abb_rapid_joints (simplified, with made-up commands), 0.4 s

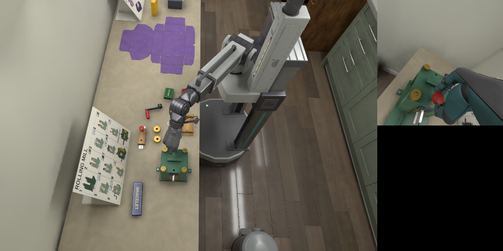R joints -52 98 81 14 -64 -22, 405 551 205, -1 0 -100, 30 95 0, 24, tips 7 27 121, 26 64 123, 5 68 123, -8 29 66, -17 31 58. Torso joints 704. Base. Camera 429 1041 1370, -7 -47 -88, -100 3 6
MoveAbsJ [-52.2,98.4,80.7,13.8,-64.1,-22.1], v10, fine, tool0;
g_MoveTo 23.8;
Set_thumb [7.3,27.2,121.0];
Set_index [26.0,64.0,123.1];
Set_middle [5.4,68.0,122.9];
Set_ring [-7.6,28.6,66.2];
Set_little [-17.1,30.7,57.5];
Set_torso [704.0];
Set_base [0.0,0.0,0.0];

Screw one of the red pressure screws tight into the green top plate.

MoveAbsJ [-49.7,98.1,102.2,23.5,-70.1,-40.7], v300, fine, tool0;
g_MoveTo 32.5;
Set_thumb [11.7,25.8,121.7];
Set_index [24.2,68.9,123.3];
Set_middle [5.9,71.2,123.0];
Set_ring [-8.1,30.1,73.8];
Set_little [-17.7,31.7,66.1];
Set_base [0.0,-0.1,0.0];
